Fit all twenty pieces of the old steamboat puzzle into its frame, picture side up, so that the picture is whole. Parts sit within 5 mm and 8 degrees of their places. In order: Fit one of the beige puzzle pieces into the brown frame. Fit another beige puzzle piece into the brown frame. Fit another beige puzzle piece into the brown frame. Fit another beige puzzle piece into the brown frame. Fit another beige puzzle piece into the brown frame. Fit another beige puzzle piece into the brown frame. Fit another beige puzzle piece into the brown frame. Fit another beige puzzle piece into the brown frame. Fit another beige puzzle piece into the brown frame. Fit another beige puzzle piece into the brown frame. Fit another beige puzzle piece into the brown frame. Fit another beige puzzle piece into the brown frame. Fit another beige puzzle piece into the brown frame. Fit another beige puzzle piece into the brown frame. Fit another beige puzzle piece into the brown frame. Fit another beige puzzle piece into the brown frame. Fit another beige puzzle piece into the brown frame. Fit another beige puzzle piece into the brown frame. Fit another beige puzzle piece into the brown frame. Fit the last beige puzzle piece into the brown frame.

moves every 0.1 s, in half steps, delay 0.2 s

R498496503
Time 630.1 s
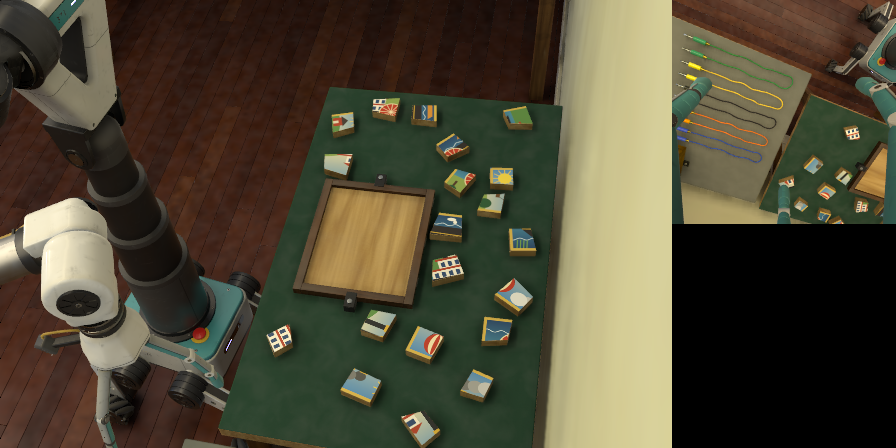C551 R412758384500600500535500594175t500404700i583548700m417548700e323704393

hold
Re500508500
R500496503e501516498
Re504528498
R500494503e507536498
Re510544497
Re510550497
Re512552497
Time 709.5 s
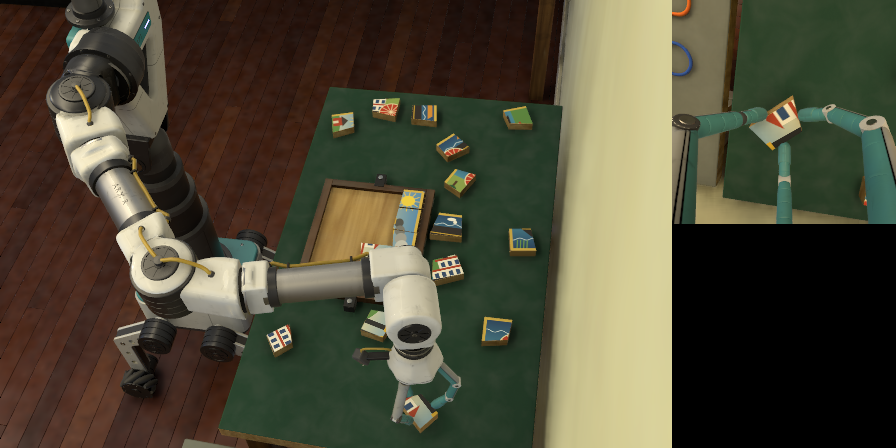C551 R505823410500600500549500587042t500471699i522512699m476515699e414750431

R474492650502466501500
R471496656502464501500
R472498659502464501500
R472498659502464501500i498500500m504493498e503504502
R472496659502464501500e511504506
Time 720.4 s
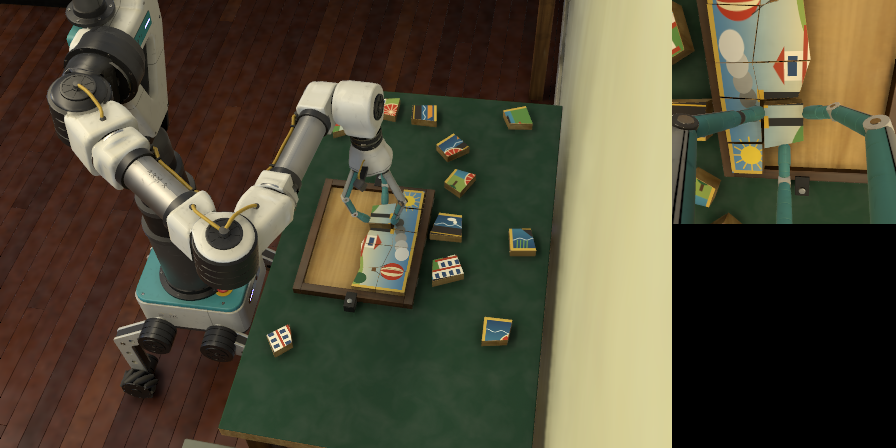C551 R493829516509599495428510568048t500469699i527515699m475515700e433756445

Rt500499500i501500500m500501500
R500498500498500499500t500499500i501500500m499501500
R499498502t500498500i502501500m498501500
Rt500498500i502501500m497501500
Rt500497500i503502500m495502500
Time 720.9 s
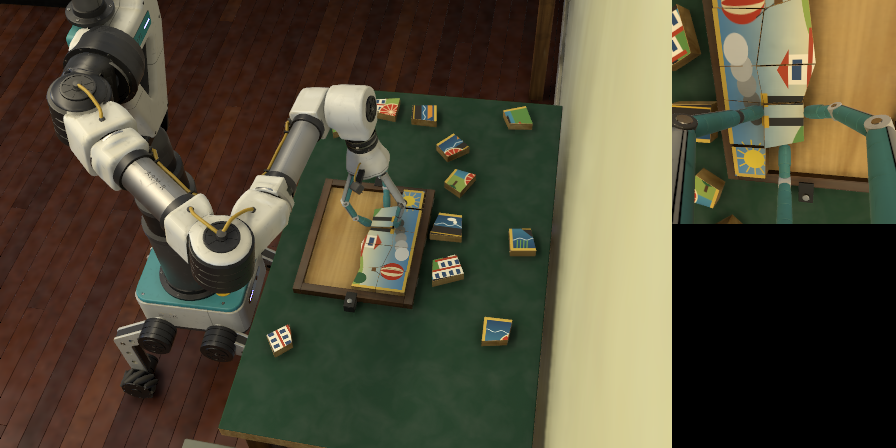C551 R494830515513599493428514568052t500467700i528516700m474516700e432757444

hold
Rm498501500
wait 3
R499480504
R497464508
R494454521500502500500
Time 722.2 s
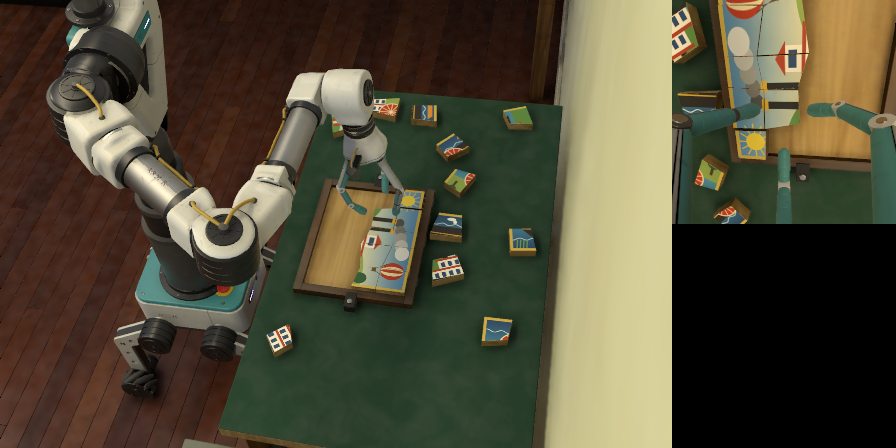C551 R492823520513599494429514569063t500461700i533519700m467519700e435754447

R458496647505512507500e568506592
R457498652505512507500
R457498652504512508500
R457498652504510508500
R455498651504510508500
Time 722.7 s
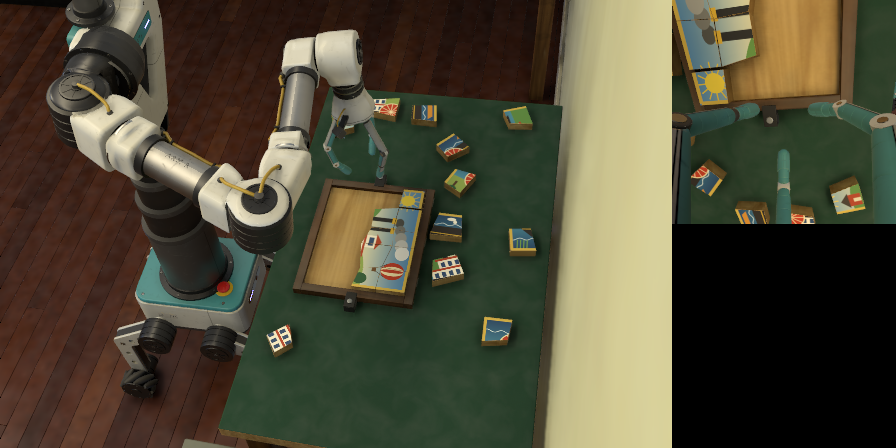C551 R486821543509600496433509573065t500461700i533519700m466519700e448755463

R456500649505510507500
R459508639505510507500
R464520620505510507500
R471532592
R480536564503506502500
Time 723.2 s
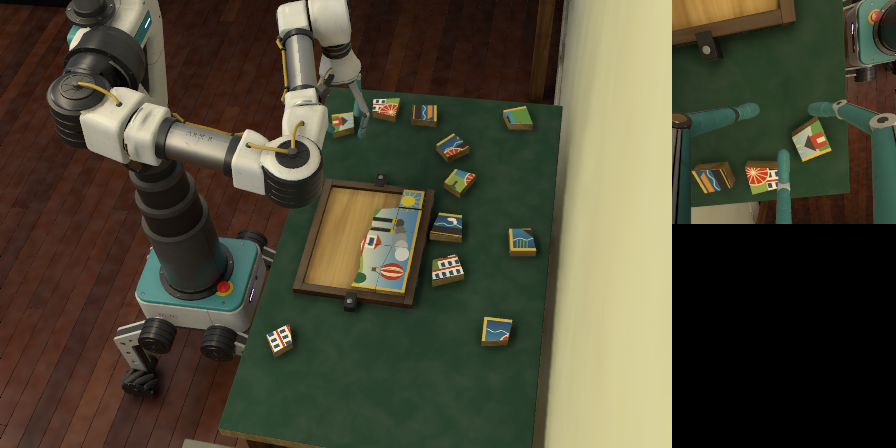C551 R476821575503600498439503579065t500461700i533519700m466519700e459758487

R489526537
hold
R497504508
hold
hold
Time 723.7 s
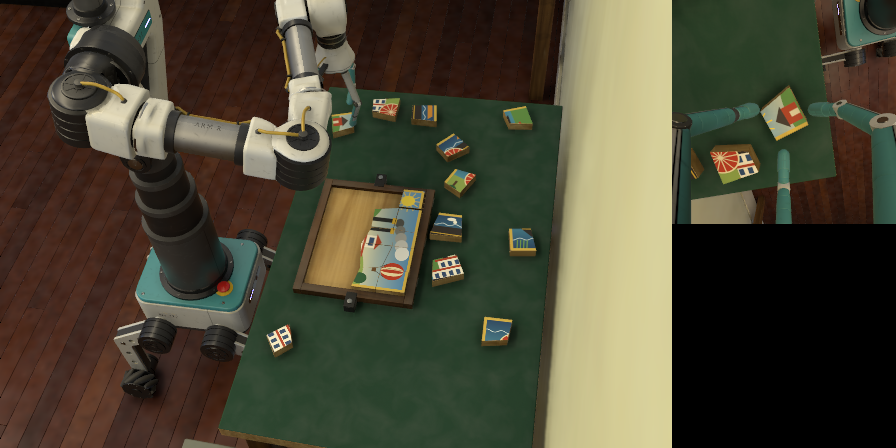C551 R472827588500600499442501581065t500461699i533519700m466519700e460762498

hold
R497512500
R498524499500498500500
R498530499
R500528500t500503500i497499500m503499500
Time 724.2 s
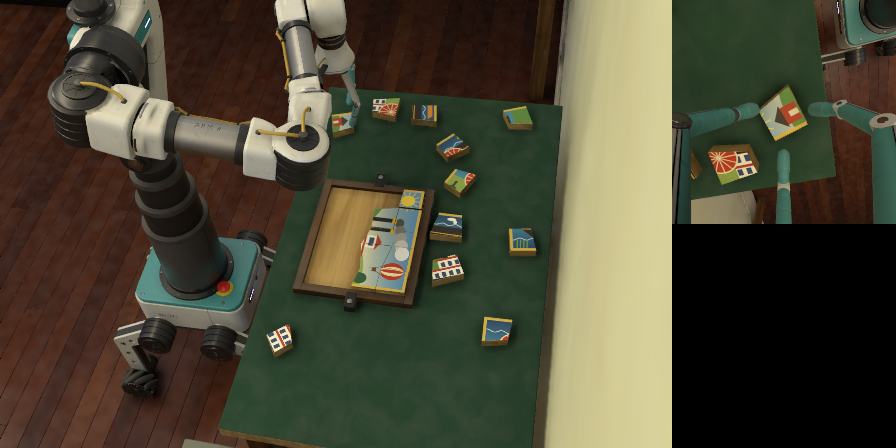C551 R472828588500600500442500581065t500461699i533519700m466519700e460762498

R499518502t500508500i492496500m508496500
R498510503t500512500i489494500m511494500
Rt500502500i498498500m502499500
Rt500505498i495497498m506495498
hold
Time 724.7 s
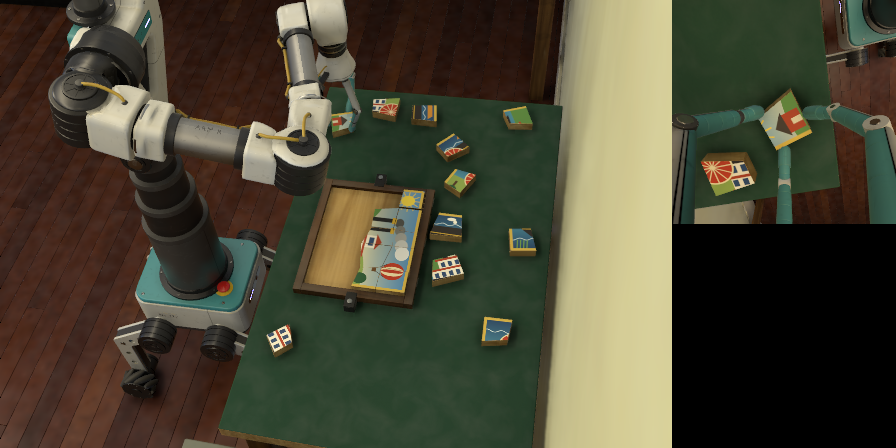C551 R472832588500600500441500581052t500467700i527516700m472517700e460765498

Rt500507499i494497499m508494498
R499500502
hold
R499494502
R499484502
R499470502
R500454500
R502448491502502501500
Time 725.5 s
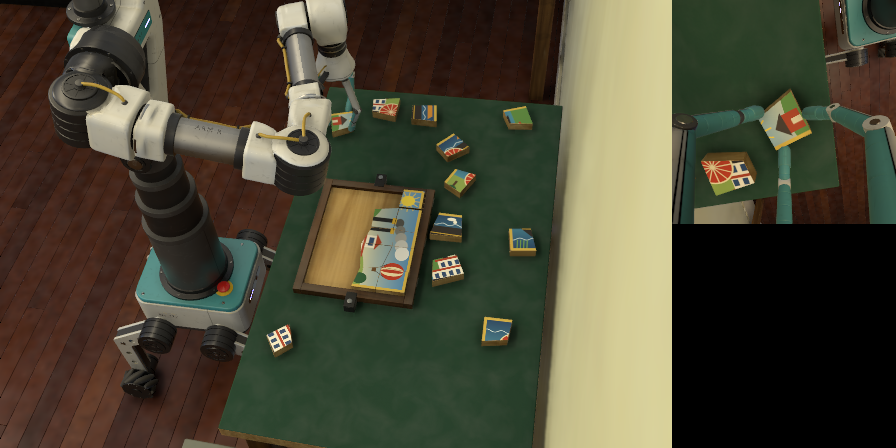C551 R472832588500600500441500581051t500467699i526515699m472517699e460765498

R507450478500504503500m506493499
R519460454499508502500
R530472427499512502500
R540484401500516500500
R548490378500518500500
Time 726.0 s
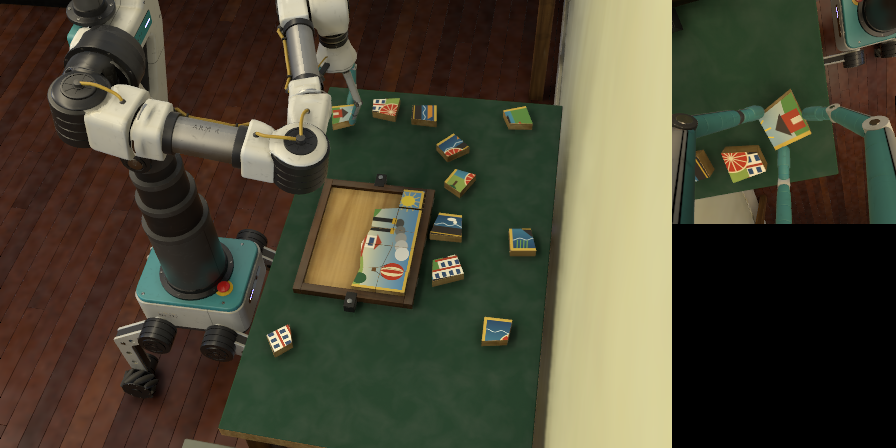C551 R474823584500600500443500582051t500467699i525516699m471516700e460760495

R554496364500520500500
R556498358498522499500e454488390
R556498358498522499500
R556498358498522499500
R554500364498520499500i496496499m508494498
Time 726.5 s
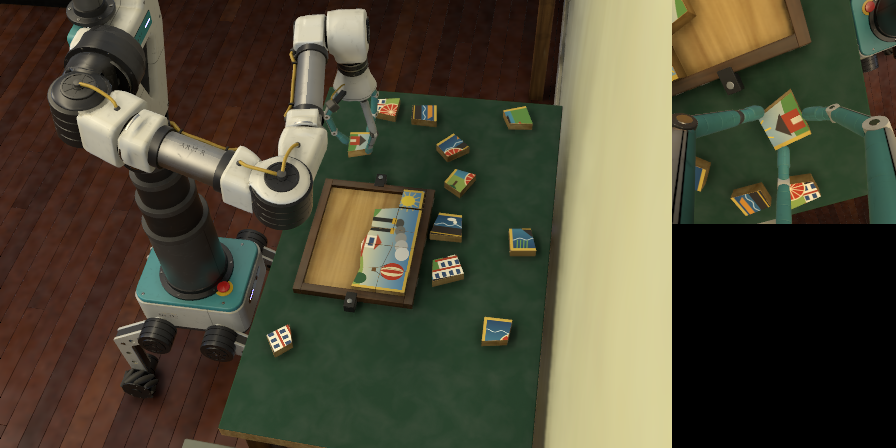C551 R484822559500600500455499589051t500467699i525516699m471516700e454759475

R549504376498518499500
R539510399498516499500
R529514428
R517514455498508499500
R509510479
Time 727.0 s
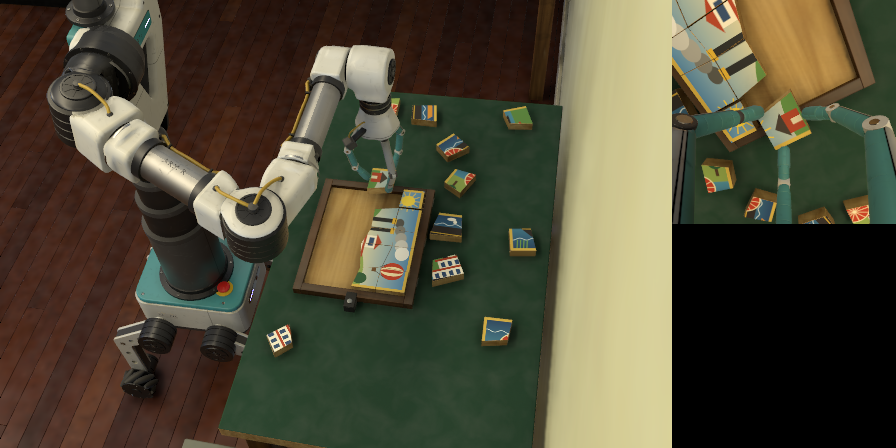C551 R494823533500600500467500594051t500467699i526515699m472516700e444757458

hold
hold
hold
R498506503500498500500
R499514502
R501518496
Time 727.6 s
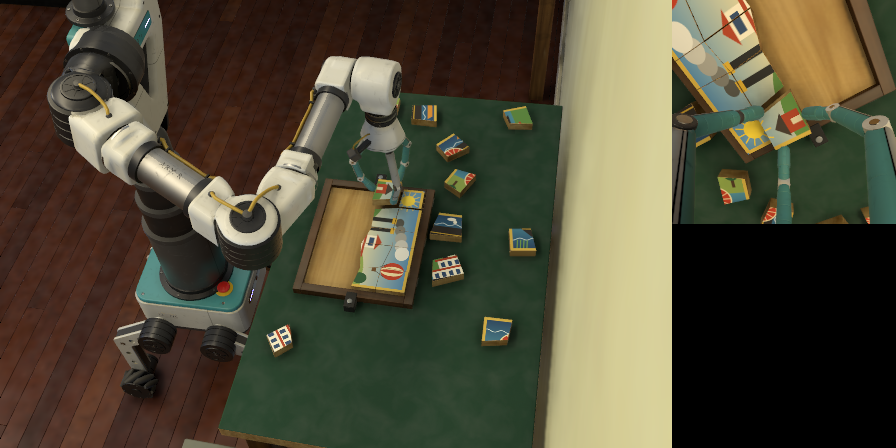C551 R496825529500600500469500595051t500467699i526515699m472516700e442758455

R503514490499498494500
R499510492497498485500
R492510497496498476500i497497499m507493498
R490510503494500472500
R493508505494500475500t500505499i498498499m505495498
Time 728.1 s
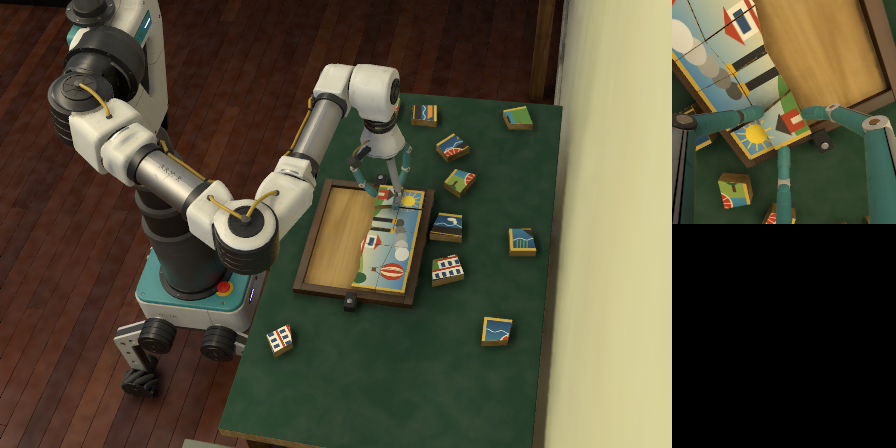C551 R497828528504600499468502595051t500467699i526515699m472516700e441760454

Rt500502500i499499500m502498500
Rt500499500i500501500m499500500
Rt500499500i501500500m499501500
Rt500498500i502501500m498501500
Rt500497500i502501500m498501500
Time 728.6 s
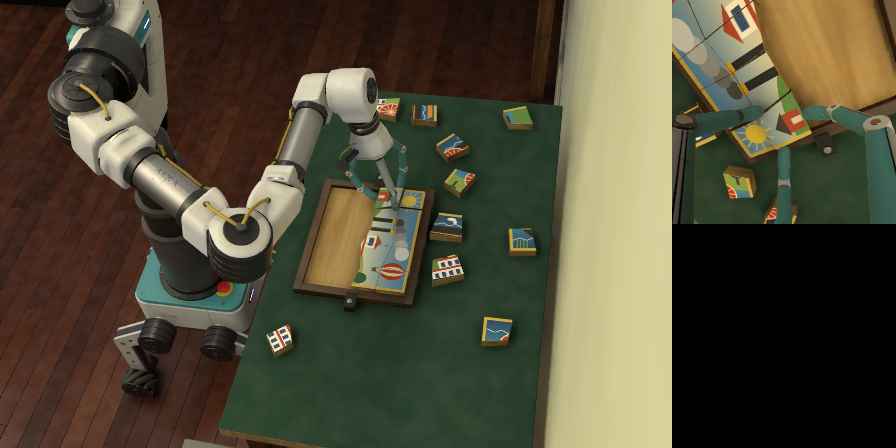C551 R497829528517598496468509594053t500466700i527516700m471517700e438762452

Rt500495500i505502500m496502500
Ri505502500m497501500
Rt500499500
hold
hold
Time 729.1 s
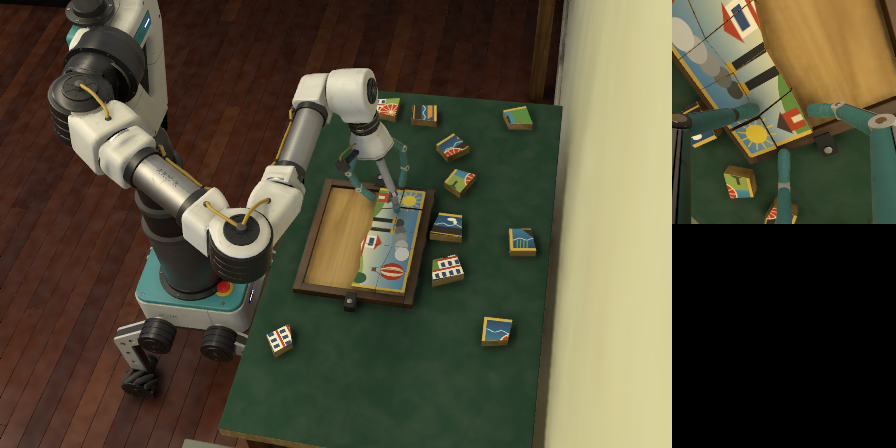C551 R497829528517598496468509594063t500461699i532518700m467519700e438762452

hold
R500480503501504498500
R502466504501508498500
R508454506503514500500e509476502
R514456508503522500500i499500500m501500500
R527464511506540502500t500505499i494497499m507497499
R539472515510560503500t500502500i499499500m501499500
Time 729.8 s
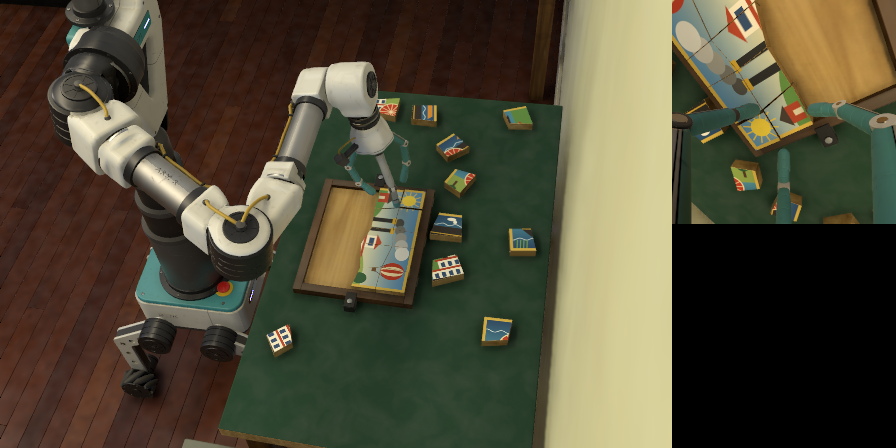C551 R498826528518598497471508595063t500462700i533519700m467519700e438761452

R551480520513578506500
R559490521515592504500
R564494525515598504500
R566496526513602506500
R567496525513602506500e535506558
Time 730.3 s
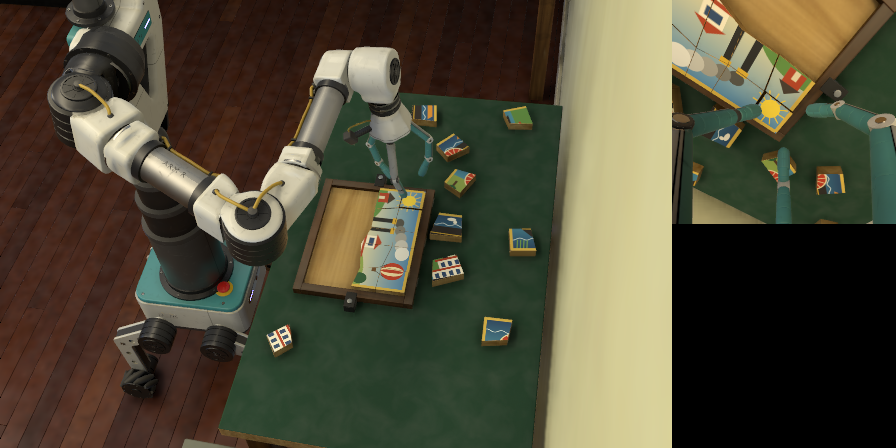C551 R507821531513599497518500598059t500464699i531518699m468518700e444759458

R565498524511602506500e534504560
R565498524511604506500e533502562
R564498525509604505500e532502566
R567498525508604506500
R565500524506602505500
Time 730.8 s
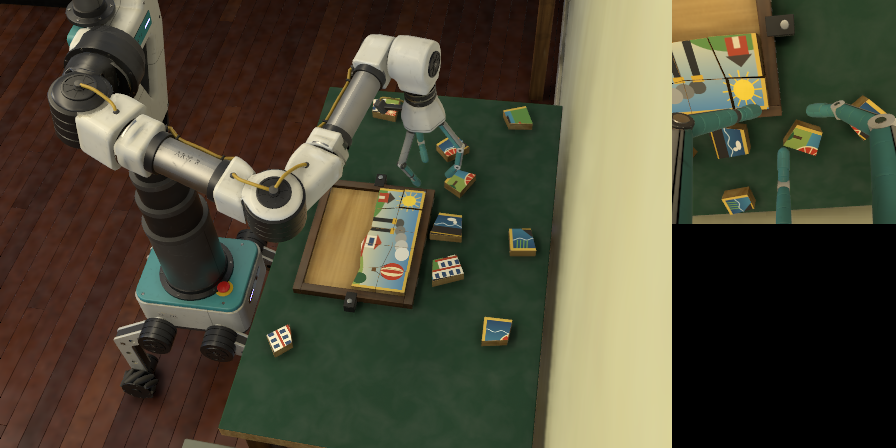C551 R520820536506600498578496562059t500464699i531518699m468518700e451761470

R559510521505594504500
R551522520502582504500
R538530517502562504500
R526532513502544501500
R515524507
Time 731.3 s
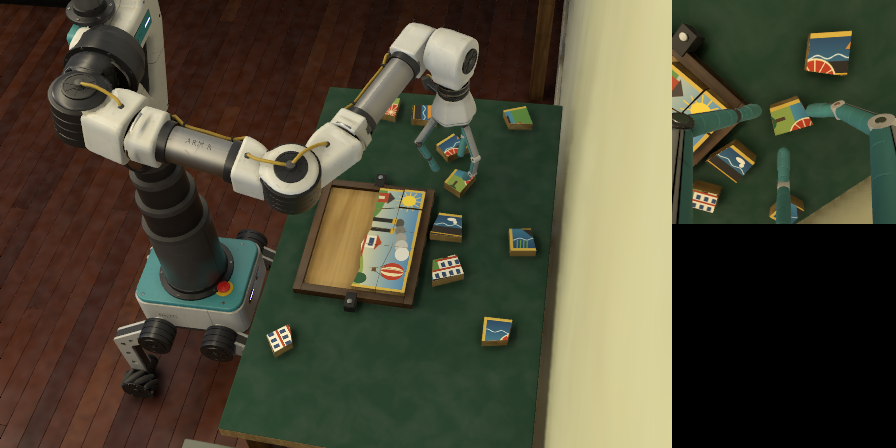C551 R532823540501600499600499502059t500464699i531518699m468518700e457761484

hold
R502504501500504500500
hold
hold
hold
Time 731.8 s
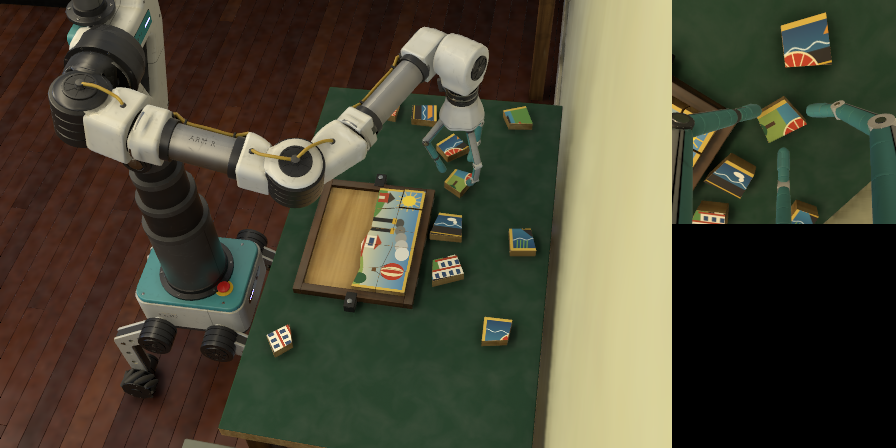C551 R534827541500600500599500487059t500464699i531518699m468518700e458763489

R496512502498506499500
R494524501500512500500
R494532501
R496528499
R497518500
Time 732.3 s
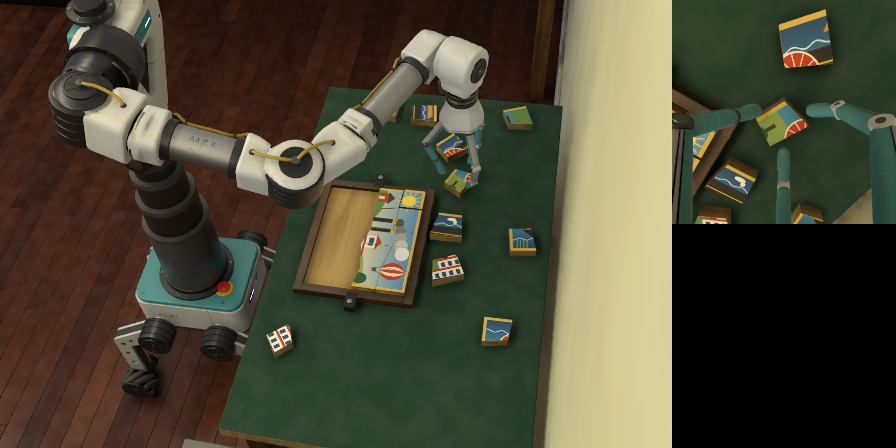C551 R534829541500600500599500483059t500464699i531518699m468518700e458764490

hold
hold
Rt500503500i497499500m503499500
Rt500508500i493496500m508496500
Rt500512500i490494500m511494500
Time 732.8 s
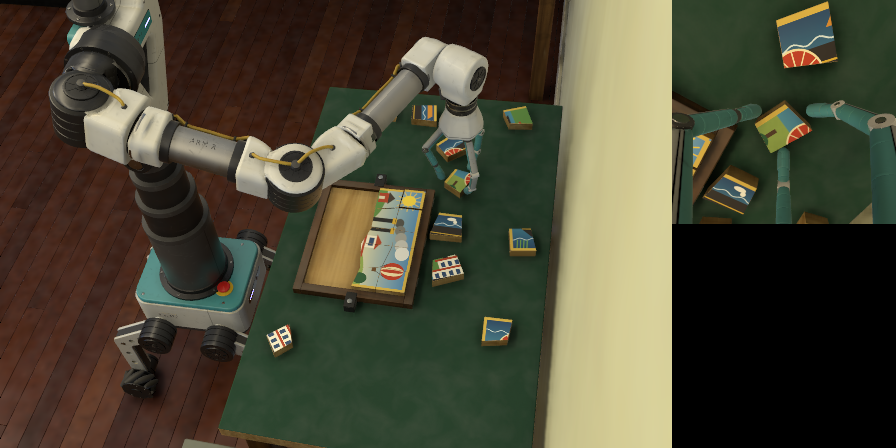C551 R534832541500600500598500482059t500464699i531518699m468518700e457767489

R498500503t500502500i498499500m503499500
Rt500504498i496498498m506495497
R499500502m506494497
Rt500507499i493496499m508493498
Ri494497499
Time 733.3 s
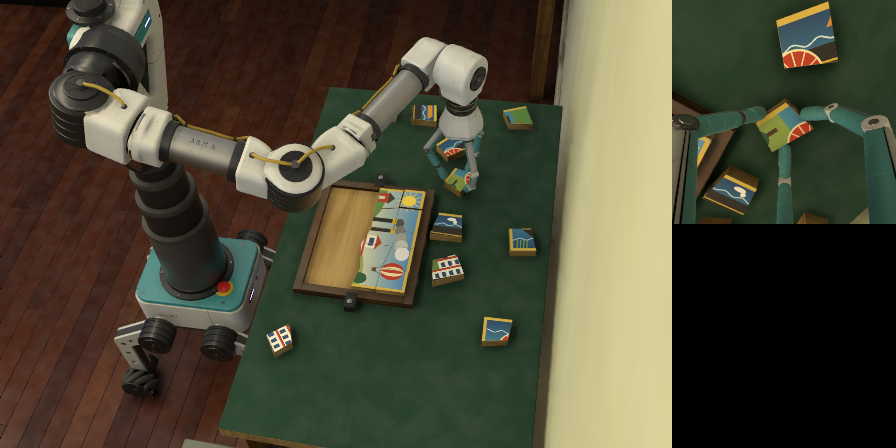C551 R534833541500600500598500482046t500470699i524514699m474516699e457767490

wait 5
R499498502
Ri495498499m507492498
hold
hold
R499488502
R499476502
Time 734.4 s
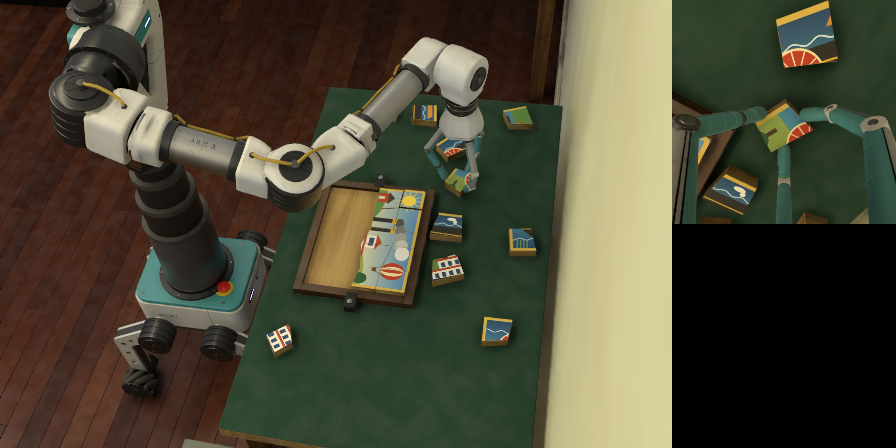C551 R534833540500600500598500482045t500470700i523514699m473515699e457767490

R497458500e503478492
R494448498498496499500e504472488
R485448490498488499500
R470456479500478500500
R451466459500458500500
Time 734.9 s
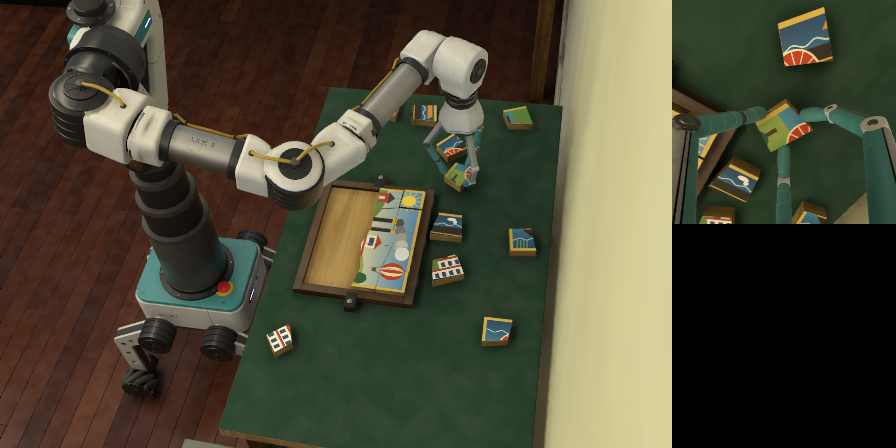C551 R534827540501600500598499483045t500470700i523514699m473515699e458764489

R430476440500440500500
R411488422499420502500
R397494411499410502500
R389496405499402502500e422500372
R386498402499400502500i497497499m508493498e415494375
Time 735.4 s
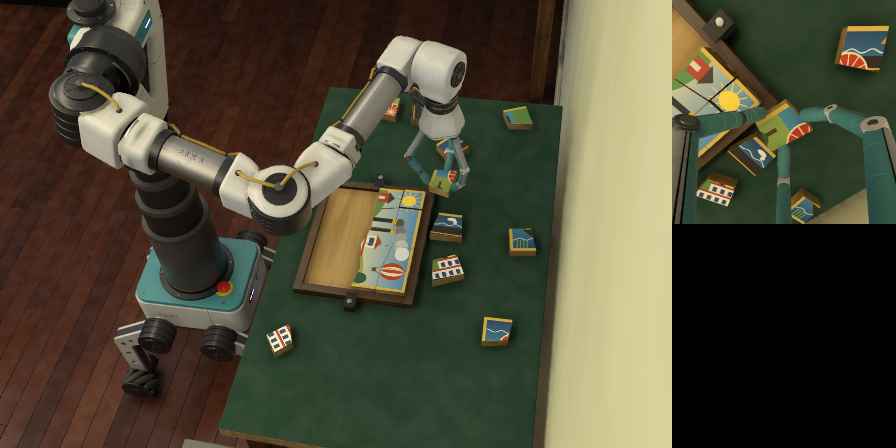C551 R523822530501600500598499518045t500470700i523514699m473515699e453763474

R386498402499398502500
R386498402498398503500
R386498402498398503500
R388498404498398503500
R386500402499400502500
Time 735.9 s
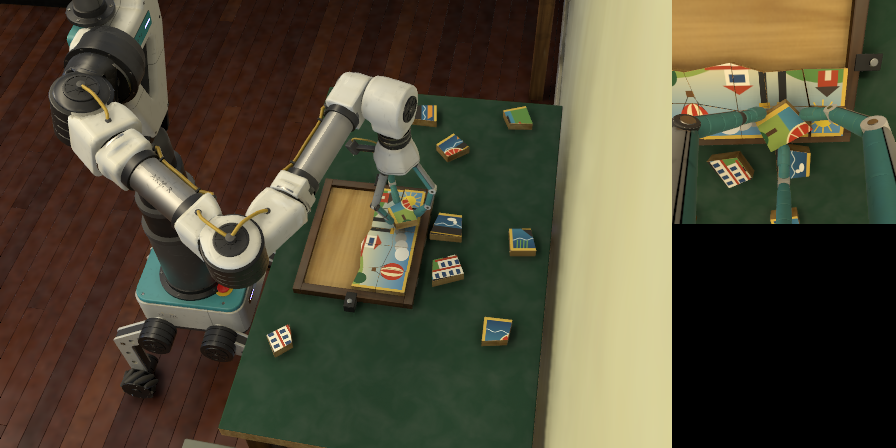C551 R500822510502600500564499577045t500470700i524513699m473515699e435762449

R389500405499400502500
R397504411499408502500
R410508424499418502500
R431514443498438503500
R453514460499456502500
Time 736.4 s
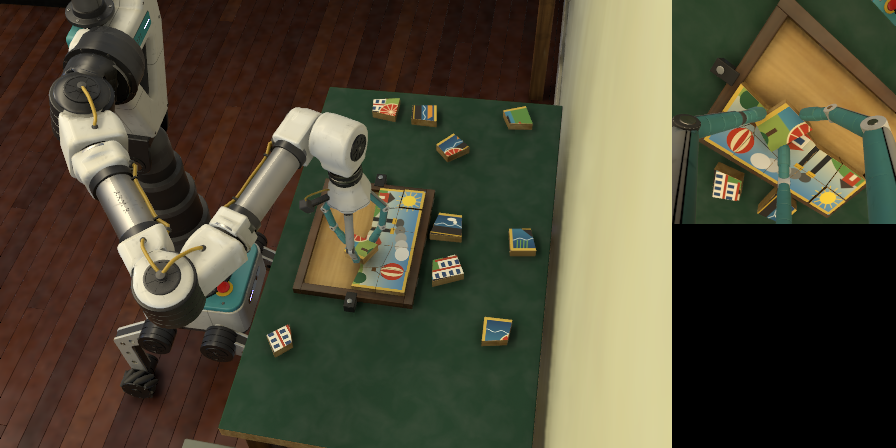C551 R479822490502600500502500600045t500470700i524513699m473515699e412759431

R473510479499476502500t500507498i497499500
R488504493499488502500
hold
R499498502
hold
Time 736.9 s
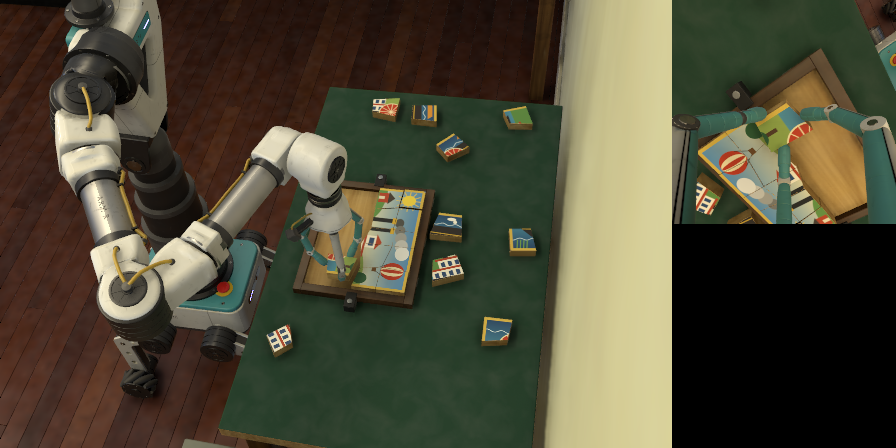C551 R471825483501600500478500597046t500471699i524514699m474516699e400758425

hold
R498508499500500500500
R498518496502498501500
R499526494
R502526494
R502522497
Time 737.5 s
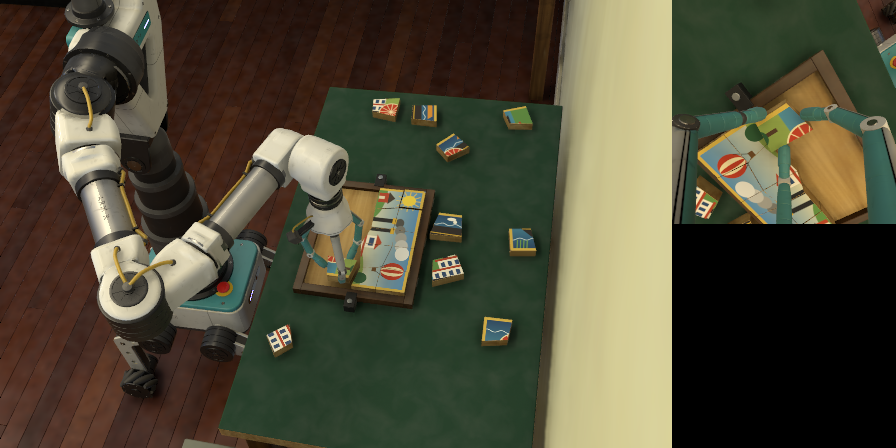C551 R471827483500600500477500597046t500471699i524514700m474516700e400758425

R502516497t500505499i498498499m506494498
Rt500502500i499499500m502498500
Rt500499500i501500500m499500500
Rt500499500i501501500m499500500
Rt500498500i502501500m498501500
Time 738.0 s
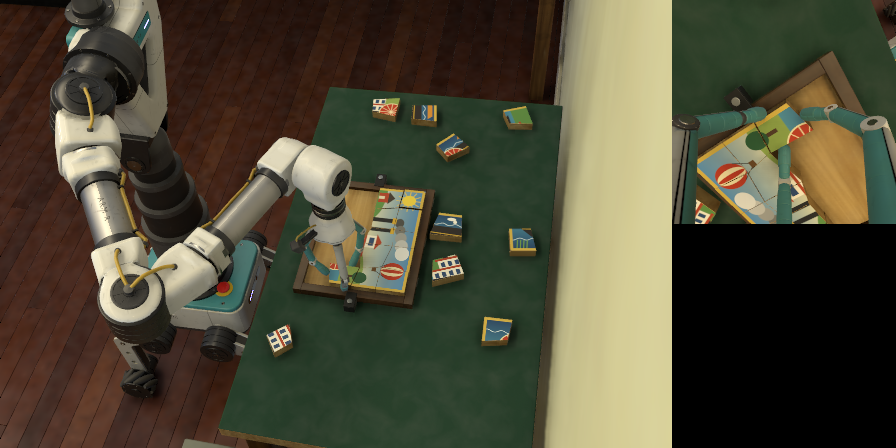C551 R472831482500600500476500597047t500470699i524514700m473516700e400760425

Rt500498500i502502500m498501500
Rt500496500i504502500m497502500
Rt500497500i505503500m498501500
Rm499500500
Ri502501500
Rt500498500
Rt500497500
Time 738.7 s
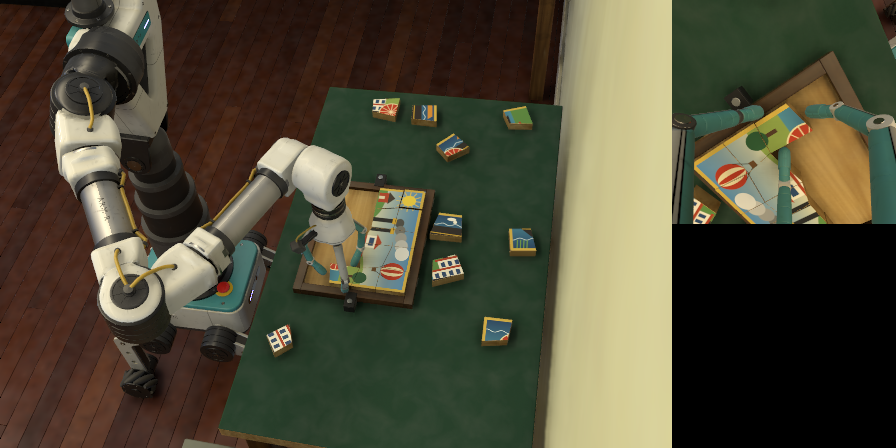C551 R472831482500600500476500597057t500467699i530518700m469518700e400760425

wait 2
R499480504498500499500t500497501e498484496
R499466507498502499500e498484496
R502456520498504499500e512482501
R506458541500508500500i501501500m499501500
R514464572500514500500
R521474603500520500500i501500500
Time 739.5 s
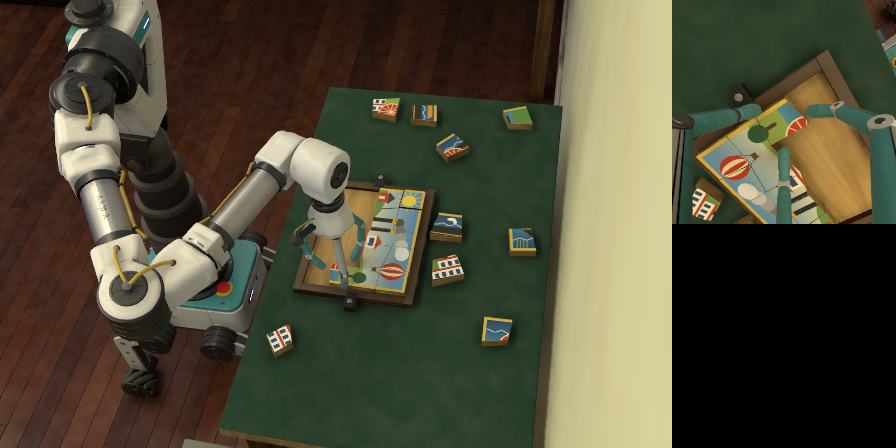C551 R472826483500600500477500597059t500463700i531518700m469518700e400758425

R527482631500526500500i501500500m499500500
R530488649500530500500
R533494658500532500500
R533496661500534500500e616522592
R533498661501534498500e612518601
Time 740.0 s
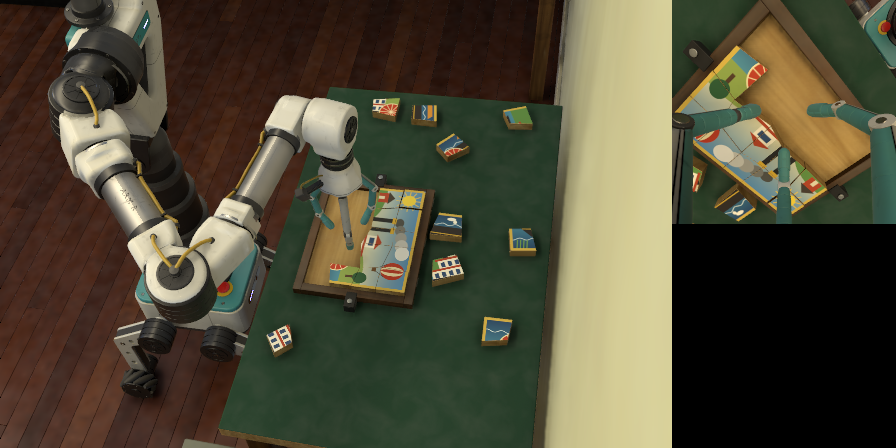C551 R477822505500600500493500600061t500463700i532518700m468518700e416760434

R533496661501534498500e605514609
R532498663501534498500e601492611
R534498664501534498500e596480617
R534498664501534498500e589480623
R533498661501534498500
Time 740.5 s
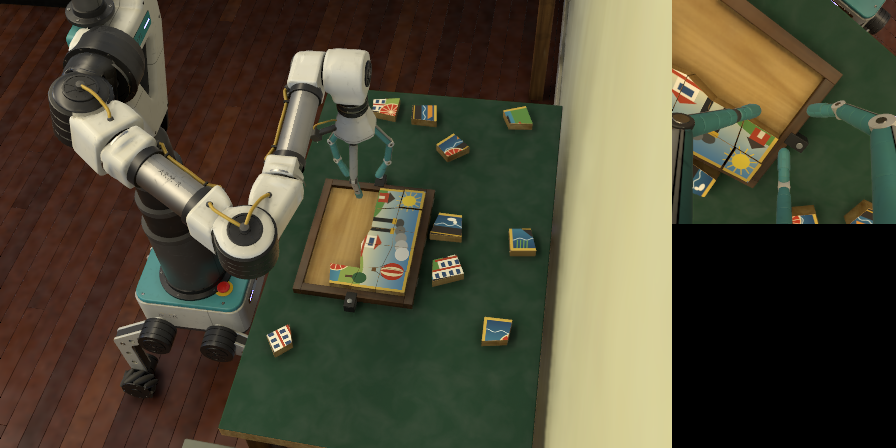C551 R484822537500600500516500599061t500463700i532518700m468518700e440764455

R533498661501534498500
R533498661501534498500
R533500661501534498500
R532504660501532498500
R529510648501530498500
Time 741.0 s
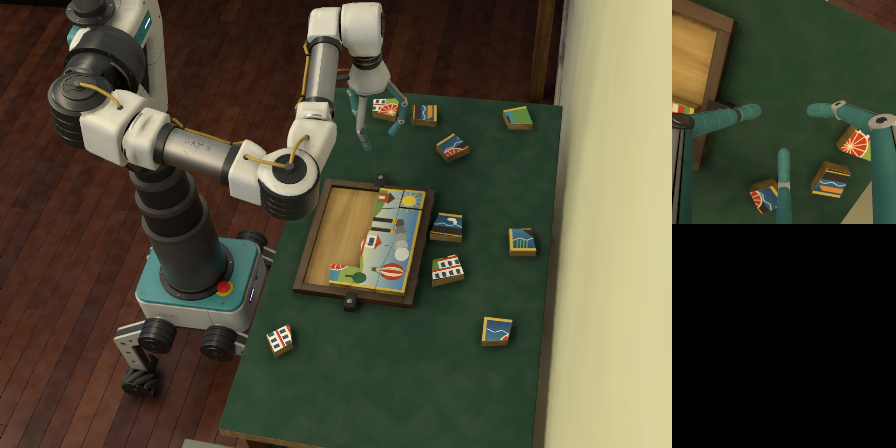C551 R491822569500600499539501592061t500463700i532518700m468518700e456761482

R525516629501526498500
R519522599501520498500
R512524568501514498500
R506518538
hold
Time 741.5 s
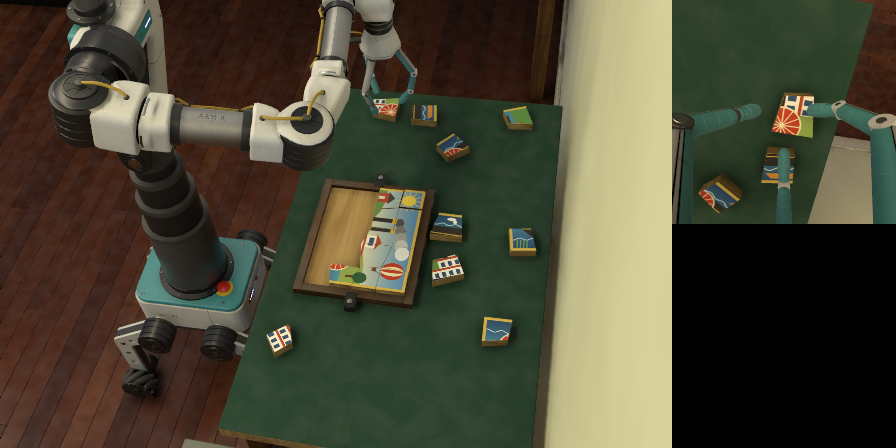C551 R497825595500600499555501583061t500463700i532518700m468518700e462762509

hold
R499500504
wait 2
R496512502
R494524501500498500500
R494532501
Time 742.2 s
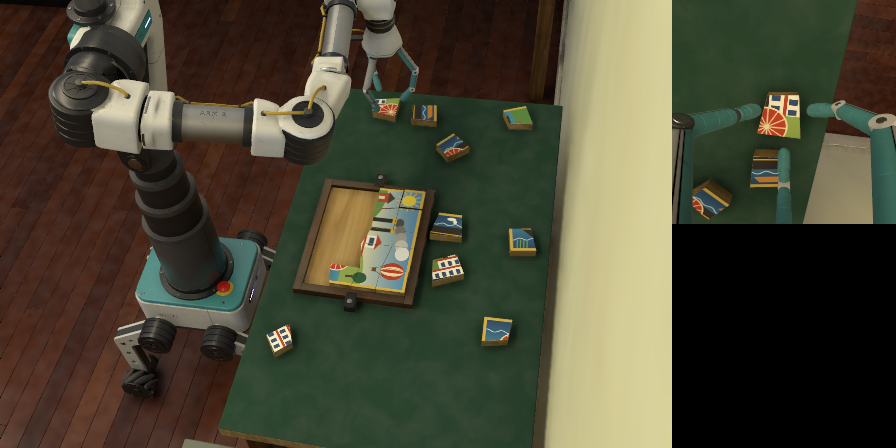C551 R497827598500600500557500582061t500463700i532518700m468518700e461763514

R497528500t500503500i498499500m503499500e498508499
R498520499t500506500i496497500m504497500
Ri496497500m504497500
Rt500506500i496497500m505497500
R499500502t500501500i495498500m501500500
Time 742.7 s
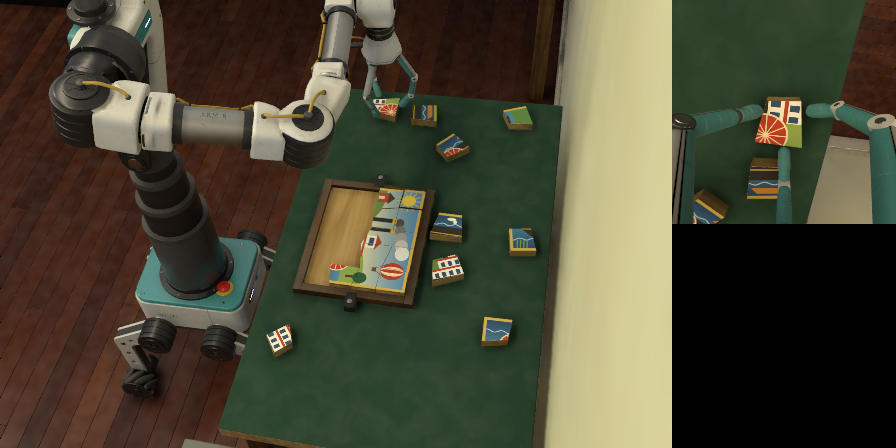C551 R497832598500600500556500583058t500465700i531518700m469518700e461765513

Rt500503499i496498499m503498499
Rt500507498i493496498m508495498
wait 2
R498488503t500506499
R499476502
R497458500
R497448498500502500500
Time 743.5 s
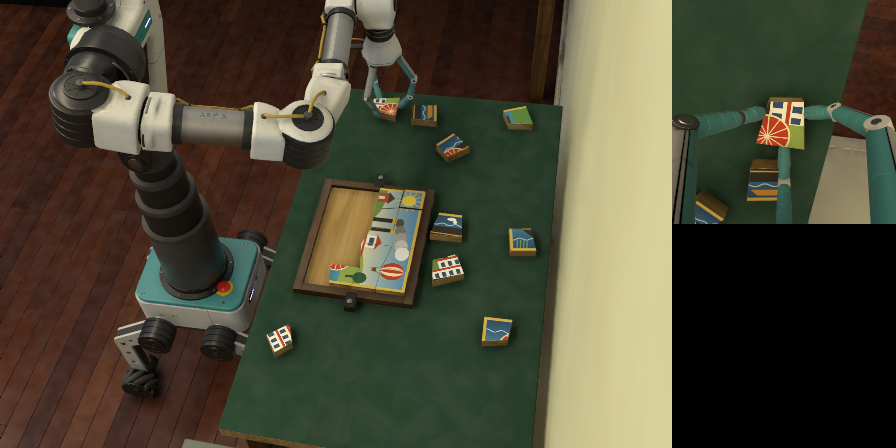C551 R497832598500600500556500583050t500470699i527516699m472516699e461765513

R492448484500508500500
R490456464500516500500
R484468434500530500500
R479478404500542500500e490498406
R471486375499556502500e484480372
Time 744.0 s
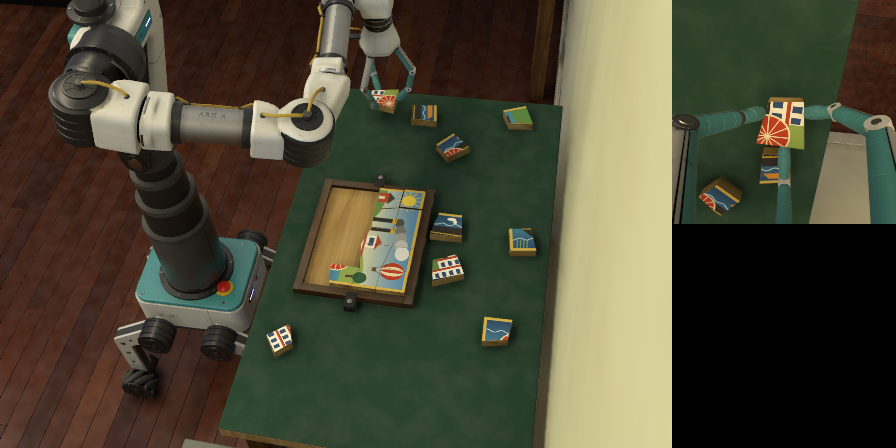C551 R496824596500600500559500581050t500470699i527516699m472516699e462762511

R467492357499564502500e473480357
R463494346499568502500e461488349
R461498342499570502500
R461498342500570500500
R463498343500572500500
